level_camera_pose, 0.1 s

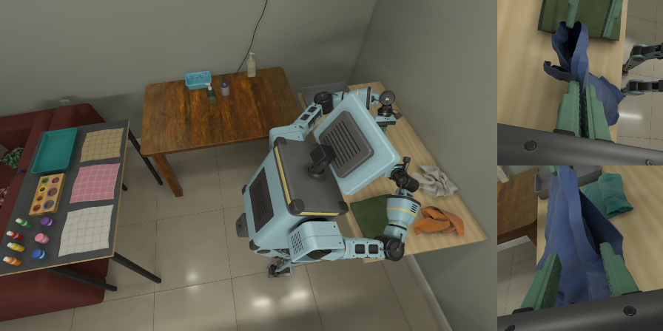R 665 1150 772, -9 43 90, 100 6 8, 44. L 658 1097 882, 0 82 -57, -99 -7 -10, 5. Base. Camera 2207, -3 83 55, 100 4 0
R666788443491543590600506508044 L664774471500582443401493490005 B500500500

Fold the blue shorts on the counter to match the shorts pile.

R666787443491543590600506508046 L664774471500582443401493490000
